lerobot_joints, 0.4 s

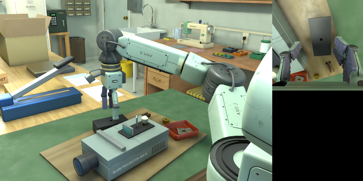R joints 65 105 -78 84 -76 103 -41, 739 -200 97, 0 1 -100, 89 -45 -1, 80. Torso joints 585. Base. Camera 173 327 471, 61 -71 -36, -75 -66 2
{"j1.pos": 65.0, "j2.pos": 104.8, "j3.pos": -78.0, "j4.pos": 83.7, "j5.pos": -75.8, "j6.pos": 103.3, "j7.pos": -41.0, "grip.pos": 67, "t1.pos": 584.7, "forward.pos": 0.0, "left.pos": 0.0, "turn_left.pos": 0.0}

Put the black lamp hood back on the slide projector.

{"j1.pos": 64.1, "j2.pos": 103.7, "j3.pos": -78.8, "j4.pos": 82.5, "j5.pos": -77.5, "j6.pos": 102.6, "j7.pos": -48.0, "grip.pos": 67, "t1.pos": 584.7, "forward.pos": -0.1, "left.pos": 0.0, "turn_left.pos": 0.0}
